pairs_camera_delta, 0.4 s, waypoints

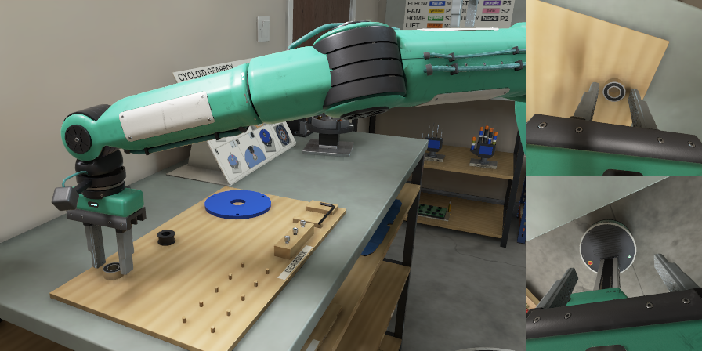R 498 -383 1157, 0 95 33, 62 -25 74, 110. L -237 135 728, 0 94 33, -93 -12 35, 43. Base. Camera 403, 0 -94 -33

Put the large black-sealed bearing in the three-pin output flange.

R: position x=+0 y=+0 z=+0 rotation rx=+0.5 ry=+0.1 rz=-0.4 | L: position x=+0 y=+8 z=+3 rotation rx=+0.3 ry=+0.0 rz=-0.1 | base forward=+0 left=-1 turn_left=+0.0
